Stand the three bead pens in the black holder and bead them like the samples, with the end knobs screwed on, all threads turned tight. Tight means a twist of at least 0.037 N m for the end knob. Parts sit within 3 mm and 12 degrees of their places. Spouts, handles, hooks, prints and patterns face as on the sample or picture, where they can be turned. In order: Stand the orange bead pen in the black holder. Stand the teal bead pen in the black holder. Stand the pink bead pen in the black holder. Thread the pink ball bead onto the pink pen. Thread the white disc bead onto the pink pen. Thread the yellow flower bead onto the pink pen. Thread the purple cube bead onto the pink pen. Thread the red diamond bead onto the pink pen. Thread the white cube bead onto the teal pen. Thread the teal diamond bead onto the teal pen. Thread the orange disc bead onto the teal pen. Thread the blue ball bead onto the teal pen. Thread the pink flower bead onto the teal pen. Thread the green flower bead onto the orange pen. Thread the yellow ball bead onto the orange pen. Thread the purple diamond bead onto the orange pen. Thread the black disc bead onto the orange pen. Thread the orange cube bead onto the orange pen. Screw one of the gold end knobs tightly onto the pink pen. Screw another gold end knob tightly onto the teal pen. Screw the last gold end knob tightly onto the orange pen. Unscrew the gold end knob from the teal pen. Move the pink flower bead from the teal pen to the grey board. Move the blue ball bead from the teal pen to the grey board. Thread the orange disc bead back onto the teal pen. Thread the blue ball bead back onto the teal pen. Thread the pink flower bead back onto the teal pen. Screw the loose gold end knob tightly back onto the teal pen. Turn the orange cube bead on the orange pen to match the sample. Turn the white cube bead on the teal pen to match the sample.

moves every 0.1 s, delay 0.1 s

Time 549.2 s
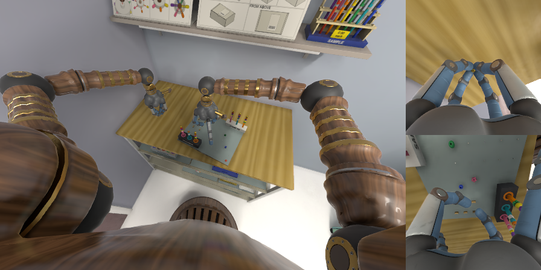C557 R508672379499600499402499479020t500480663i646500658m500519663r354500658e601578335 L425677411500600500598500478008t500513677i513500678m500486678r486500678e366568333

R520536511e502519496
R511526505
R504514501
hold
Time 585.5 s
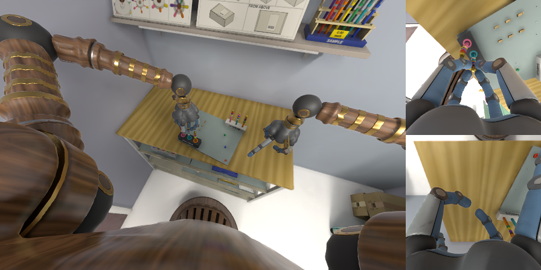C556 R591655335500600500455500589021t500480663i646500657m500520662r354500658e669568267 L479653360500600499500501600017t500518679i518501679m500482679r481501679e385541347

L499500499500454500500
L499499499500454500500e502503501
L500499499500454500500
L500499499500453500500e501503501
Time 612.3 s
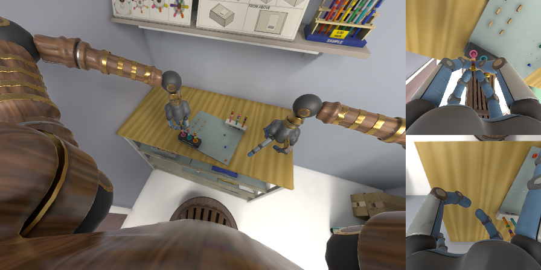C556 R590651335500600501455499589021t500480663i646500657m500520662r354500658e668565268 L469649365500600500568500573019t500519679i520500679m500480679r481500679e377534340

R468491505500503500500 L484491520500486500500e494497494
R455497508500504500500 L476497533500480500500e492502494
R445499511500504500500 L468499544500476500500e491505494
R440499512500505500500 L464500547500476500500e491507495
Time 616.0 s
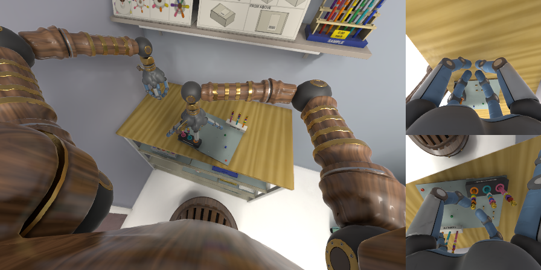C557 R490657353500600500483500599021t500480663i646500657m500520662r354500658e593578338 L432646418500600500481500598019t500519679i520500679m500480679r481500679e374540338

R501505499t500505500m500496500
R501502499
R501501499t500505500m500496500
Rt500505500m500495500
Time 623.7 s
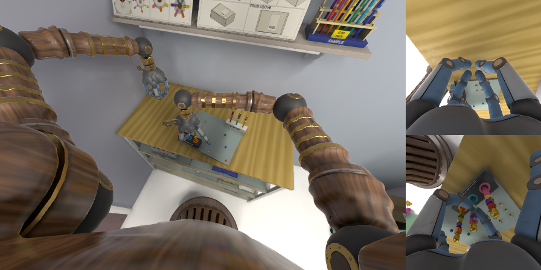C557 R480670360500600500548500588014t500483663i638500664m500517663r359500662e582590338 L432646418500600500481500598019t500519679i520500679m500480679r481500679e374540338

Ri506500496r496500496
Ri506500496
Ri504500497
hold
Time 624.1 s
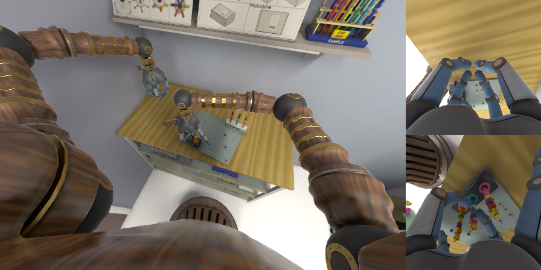C557 R480670360500600500548500588021t500480663i645500658m500520663r360500663e582590338 L432646418500600500481500598019t500519679i520500679m500480679r481500679e374540338

hold
R501495498500496500500
R501491498500492500500i501500499
R500488499500494500500
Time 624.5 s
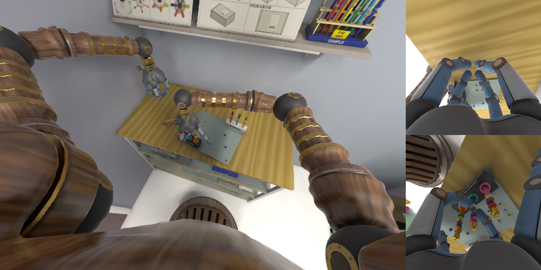C557 R480668360500600500543500591021t500480663i645500659m500520663r360500663e582589338 L432646418500600500481500598019t500519679i520500679m500480679r481500679e374540338

R500486499e499492502
R501485499i502500498e500491502
R501486499e499492502
R501489499
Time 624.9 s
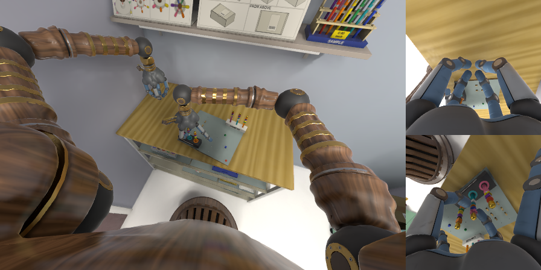C557 R480662360500600500541500591021t500480663i644500659m500520663r360500663e582586339 L432646418500600500481500598019t500519679i520500679m500480679r481500679e374540338

R501491499t500503500i502500498m500497500r494500495
R501494498t500505500m500495500
Rt500505500
R500498499t500505500m500495500
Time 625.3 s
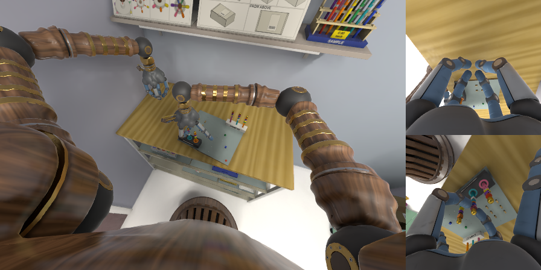C557 R480660360500600500541500591013t500484663i644500660m500517663r355500659e582585339 L432646418500600500481500598019t500519679i520500679m500480679r481500679e374540338

Rt500501499i501500498m500498499r500500499
R501499499i499500500m500498498r502500502
Ri499500501r503500503
Rt500502499m500498498r501500501
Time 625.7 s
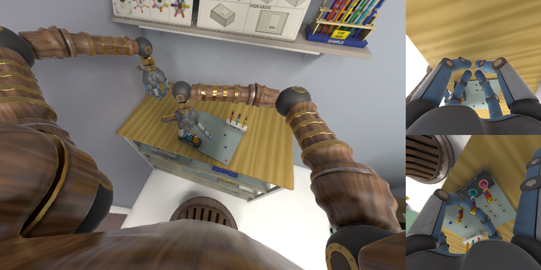C557 R480660360500600500541500591012t500484663i639500664m500516663r358500661e582585339 L432646418500600500481500598019t500519679i520500679m500480679r481500679e374540338

Ri502500498m500498499r501500501
R501499499500499500500
R501499499500493500500
R501499498500487500500i497500502
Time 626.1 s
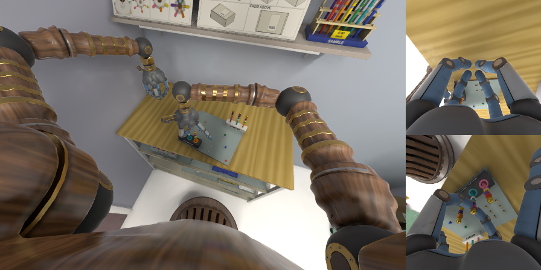C557 R480660360500600500537500593012t500485663i641500662m500516663r359500662e582584339 L432646418500600500481500598019t500519679i520500679m500480679r481500679e374540338

R502499498500485500500
R502499498500486500500t500501499m500498499
R502499499500492500500t500501500i501500499m500499500
Rt500499500i503500498m500501500
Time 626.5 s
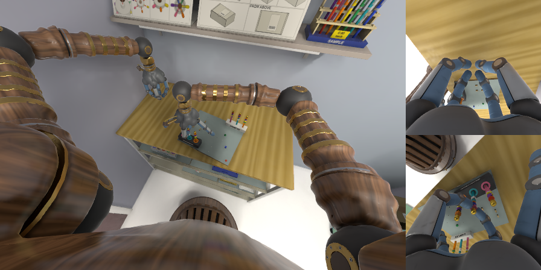C557 R481660359500600500518500598012t500485663i638500664m500516663r359500662e583584339 L432646418500600500481500598019t500519679i520500679m500480679r481500679e374540338

Rt500498500
Rt500498500m500502500
Rt500497500m500503500
Rt500497500m500503500r499500499
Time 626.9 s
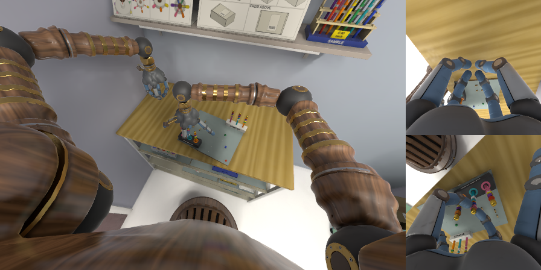C557 R481660360500600500519500598016t500482663i641500662m500518663r359500662e583584339 L432646418500600500481500598019t500519679i520500679m500480679r481500679e374540338

Ri502500498r497500498
Ri504500497r497500497
Rr496500496
Ri503500497
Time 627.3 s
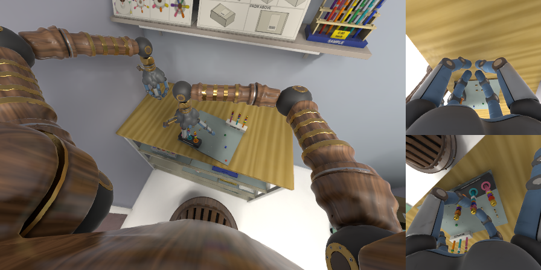C557 R481660360500600500519500598020t500480663i644500659m500520663r357500660e583584339 L432646418500600500481500598019t500519679i520500679m500480679r481500679e374540338

Rr498500498
Ri501500499
Rr499500499
hold
R501498498e499497501
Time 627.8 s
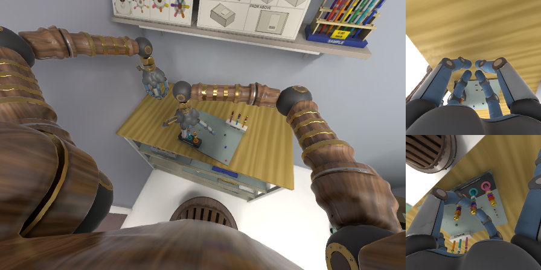C557 R481660360500600500519500598021t500480663i646500658m500520663r354500657e583584339 L432646418500600500481500598019t500519679i520500679m500480679r481500679e374540338

R501493498e500495501
R501485499e501493501
R506477498500499500500e505489501
R514470497500497500500e513485500
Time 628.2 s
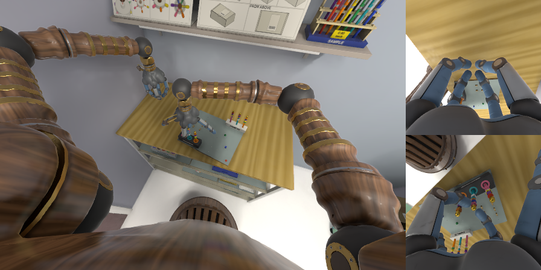C557 R482654359500600500518500598021t500480663i646500658m500520663r354500657e584580339 L432646418500600500481500598019t500519679i520500679m500480679r481500679e375540338

R528464497500495500500e526482497
R543464495500494500500e537481493
R555476494500492500500e549489486
R561490494499491500500e552495481
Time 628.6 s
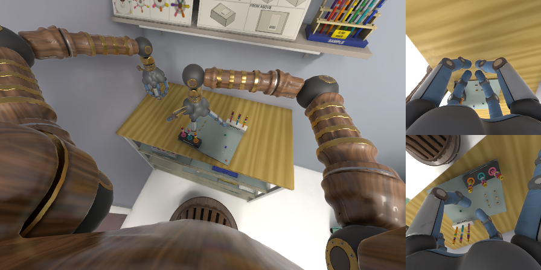C557 R499640358500600501508499600021t500480663i646500658m500520663r354500657e602573336 L432646418500600500481500598019t500519679i520500679m500480679r481500679e375540338

R562497495499490499500
R559500494499490499500
R547500495499493499500e539500478
R533500496500495499500e526498484
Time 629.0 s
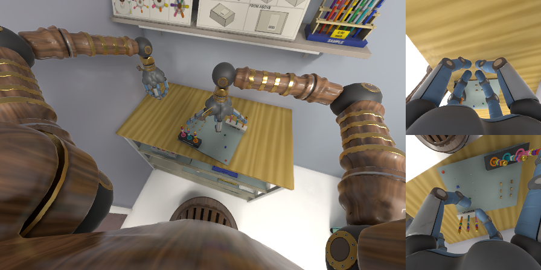C557 R523639356499600501494499600021t500480663i646500658m500520663r354500657e623572325 L431646418500600500481500598019t500519679i520500679m500480679r481500679e374540338

R517500497
R506500498
hold
hold
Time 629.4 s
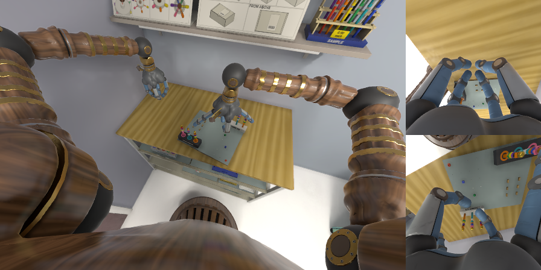C556 R528639356500600501492499600021t500480663i646500658m500520663r354500657e627572323 L431646419500600500481500598019t500519679i520500679m500480679r481500679e374540338

hold
hold
hold
hold
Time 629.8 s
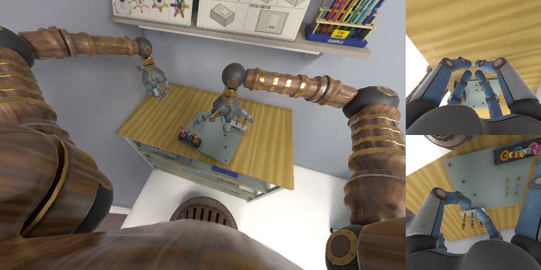C557 R528640356500600501492499600021t500480663i646500658m500520663r354500657e627572323 L431646418500600500481500598019t500519679i520500679m500480679r481500679e374540338

hold
hold
hold
hold
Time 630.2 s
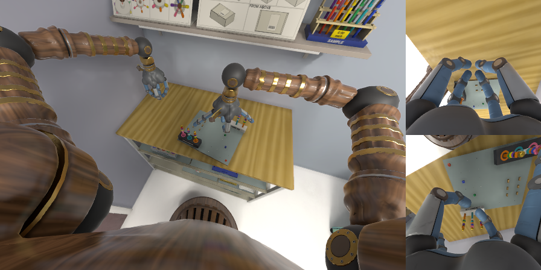C557 R528640356500600501492500600021t500480663i646500658m500520663r354500657e627572323 L431646418500600500481500598019t500519679i520500679m500480679r481500679e374540338

hold
hold
hold
hold
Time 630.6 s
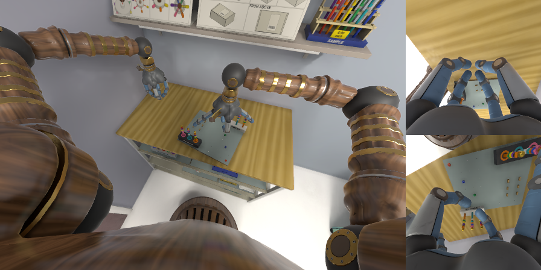C557 R528640356500600501492499600021t500480663i646500658m500520663r354500657e627572323 L431646418500600500481500598019t500519679i520500679m500480679r481500679e374540338

done
